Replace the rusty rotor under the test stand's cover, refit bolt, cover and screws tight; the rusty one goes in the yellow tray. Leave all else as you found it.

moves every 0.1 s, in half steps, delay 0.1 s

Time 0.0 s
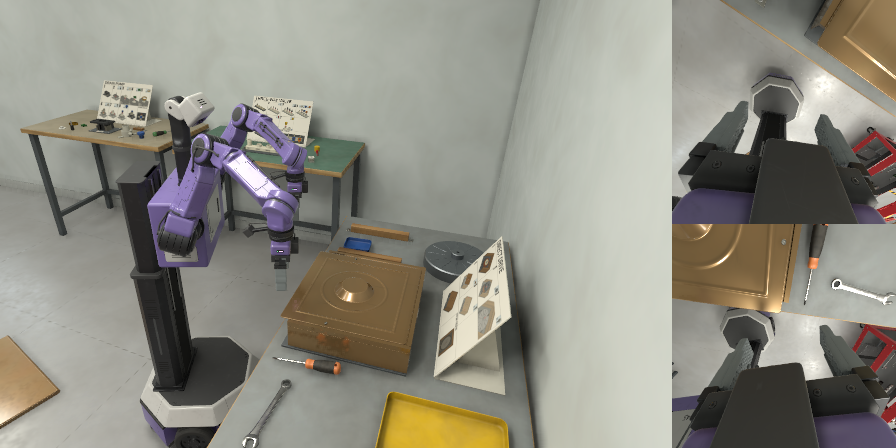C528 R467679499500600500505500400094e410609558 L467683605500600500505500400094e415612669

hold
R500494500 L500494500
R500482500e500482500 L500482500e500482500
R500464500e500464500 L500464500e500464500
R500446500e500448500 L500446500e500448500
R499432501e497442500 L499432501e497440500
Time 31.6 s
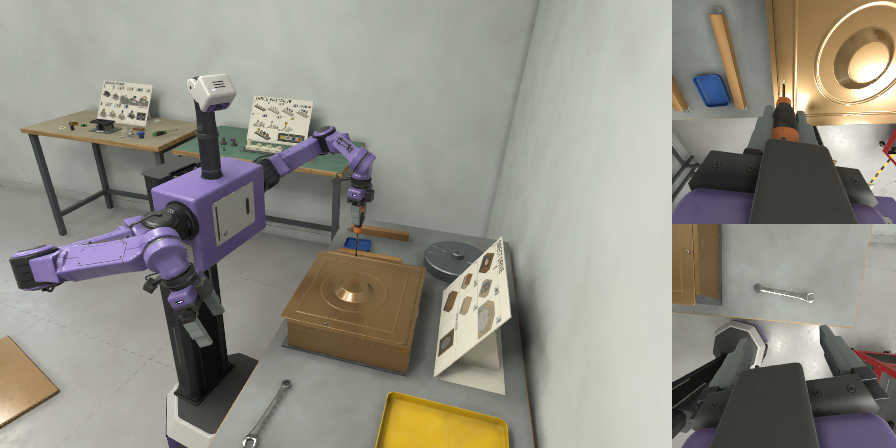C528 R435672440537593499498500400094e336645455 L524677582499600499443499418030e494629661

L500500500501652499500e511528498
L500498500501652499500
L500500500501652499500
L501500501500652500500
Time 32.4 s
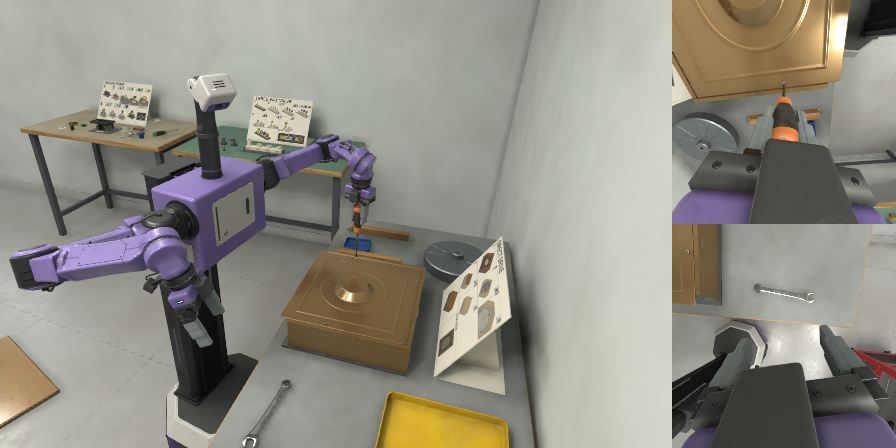C528 R435672440537593499498500400094e335645455 L524677582499600501423499564030e497637660

L500500500500652500500
L500500500500652500500
L500500500499652499500
L500498500499652499500e506528497
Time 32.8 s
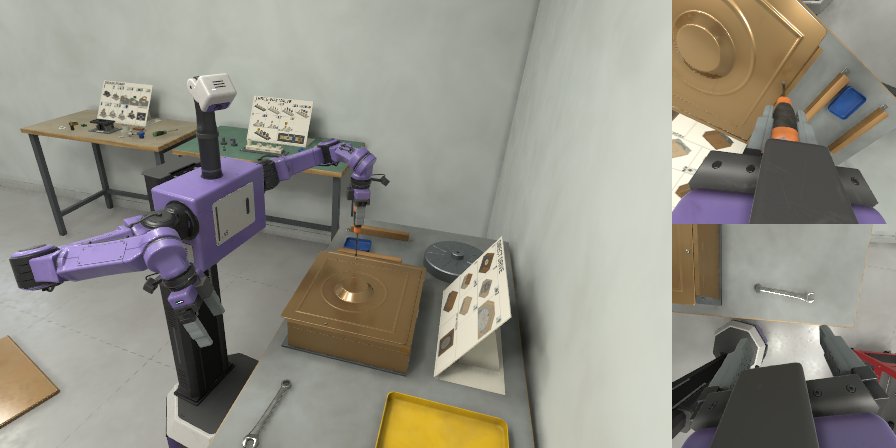C528 R435672440537593499498500400094e335645455 L524677582500600501495499600030e498640660

L500498500499652499500
L500500500501652499500
L500500500501652499500
L500500500501652499500e506528495
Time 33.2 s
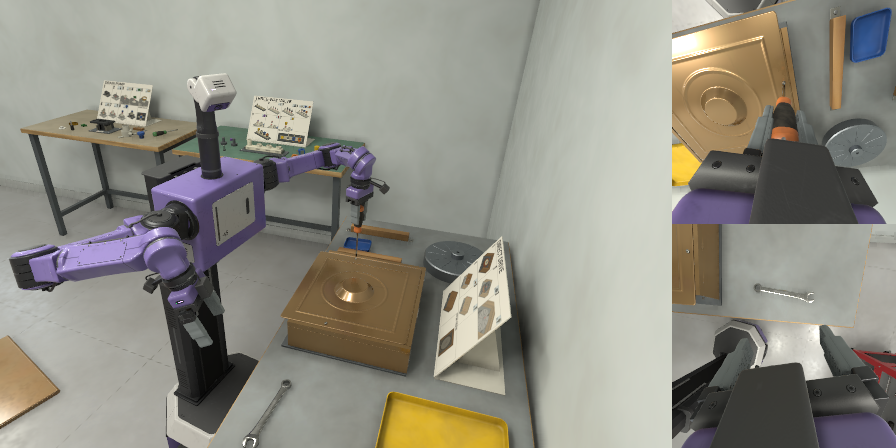C528 R435672440537593499498500400094e335645455 L524677582501600500570499571030e499644659

L500500500500652500500
L500500500500648500500
L500500500500632500500e506528495
L500498500500610500500
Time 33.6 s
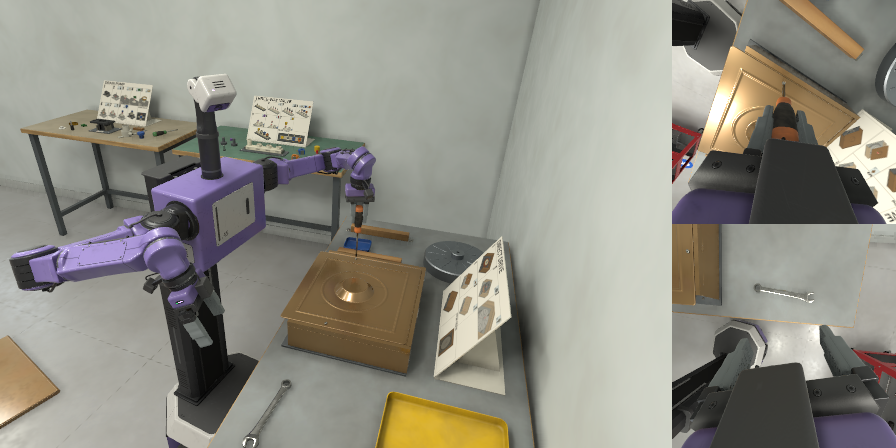C528 R435672440537593499498500400094e336645455 L524677582501600500600499498030e500648659

L500498500500574500500
hold
hold
hold
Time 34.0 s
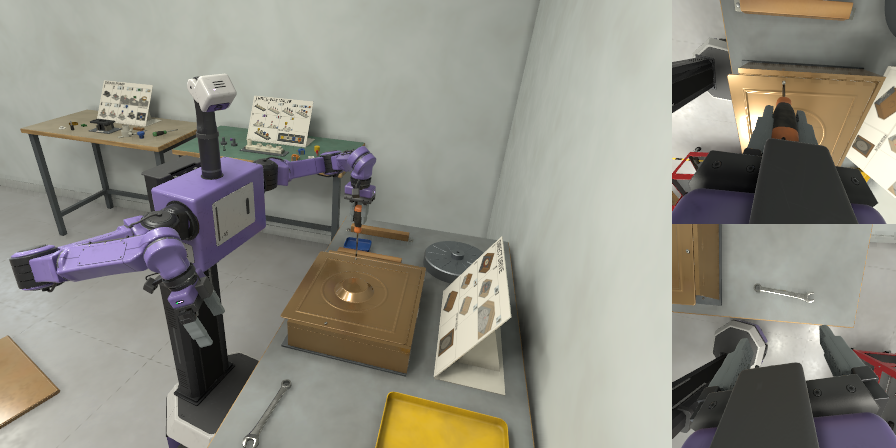C528 R435672440537593499498500400094e336645455 L524677582501600499591499459030e500651658

L500500500500502500500
hold
hold
L500506500
L499512501
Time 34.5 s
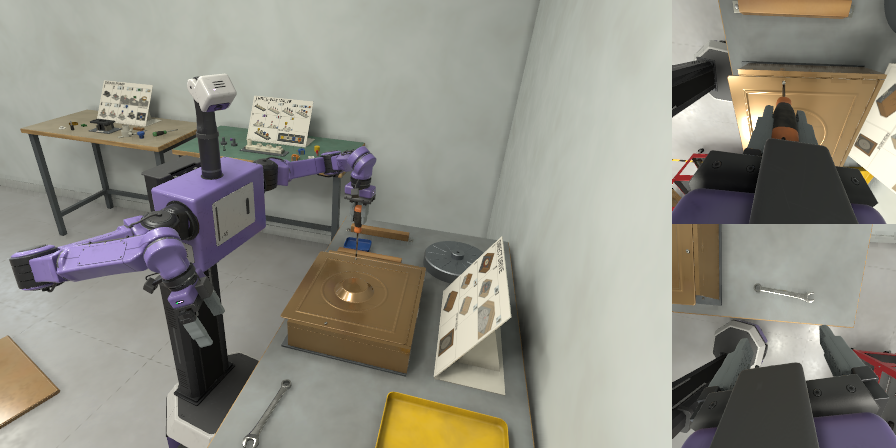C528 R435672440537593499498500400094e336645455 L524677582500600499591499458030e500651658

L499516501
L500516500500496500500
L500510500500472500500
L500506500500444500500
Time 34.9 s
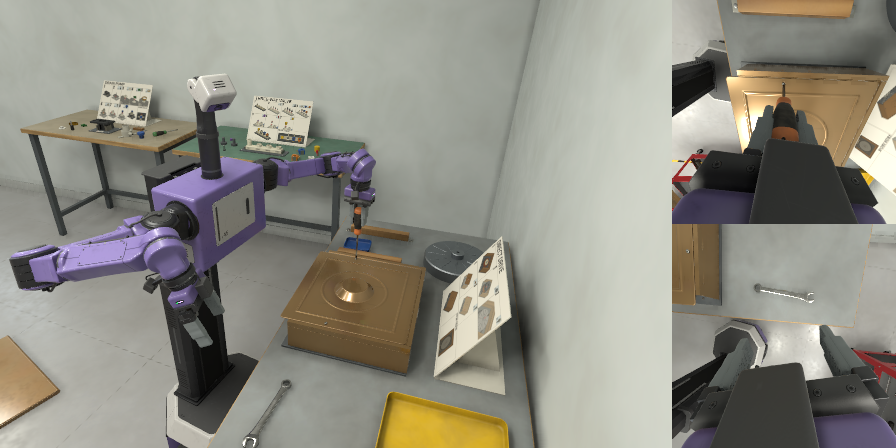C528 R435672440537593499498500400094e336645455 L524679582501600499591499459030e500652658

L500504500500406500500e498488504
L500504500499378501500
L500504500499360501500
L501504501499352501500
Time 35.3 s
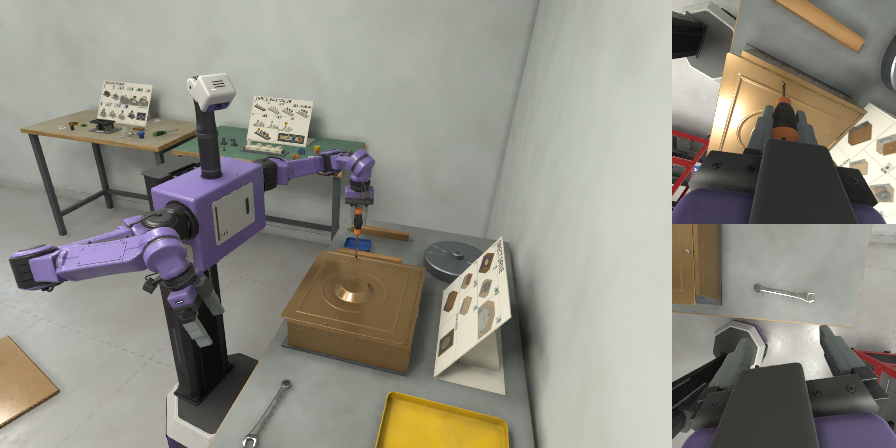C528 R435672440537593499498500400094e335645455 L524679582501600500600499507030e500650659

L500504500499350501500e496476504
L501504499499348501500
L501504499501348501500
L500504500500348500500
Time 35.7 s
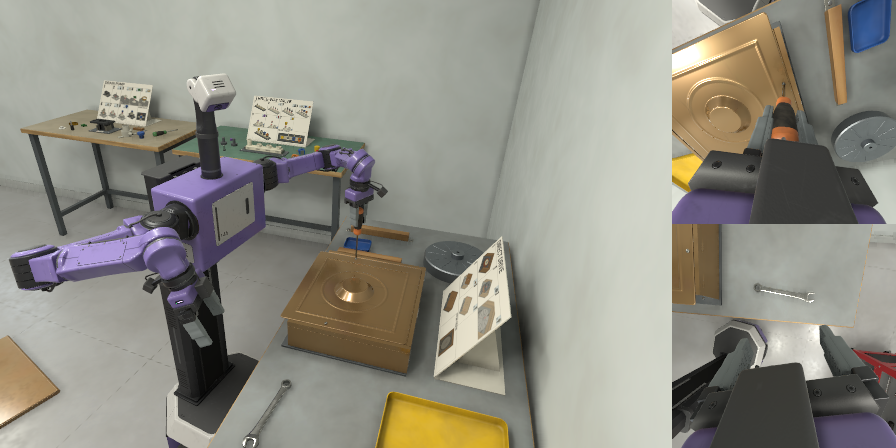C528 R435672440537593499498500400094e335645455 L524679582501600500564499577030e499646660

L501504501500348500500e496480504
L501504501500348500500
L501504501499348501500
L501504501499346501500
